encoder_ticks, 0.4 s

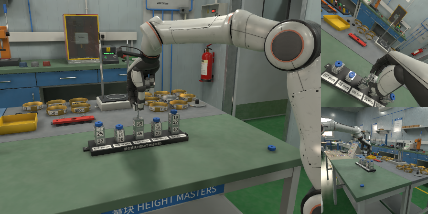R joints -24 15 78 -35 63 14, 689 244 940, -1 0 -100, 100 0 -1, 29, tips 21 41 176, 34 91 178, 10 91 178, -14 61 79, -31 59 72. Torso joints 267. Base. Camera -243 532 1219, 89 -36 -29, -38 -93 1
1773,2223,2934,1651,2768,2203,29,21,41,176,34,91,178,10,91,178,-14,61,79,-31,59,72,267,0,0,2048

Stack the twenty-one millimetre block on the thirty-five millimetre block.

1766,2222,2943,1630,2757,2220,14,23,68,167,32,78,174,9,77,172,-15,61,79,-30,59,73,267,0,0,2048
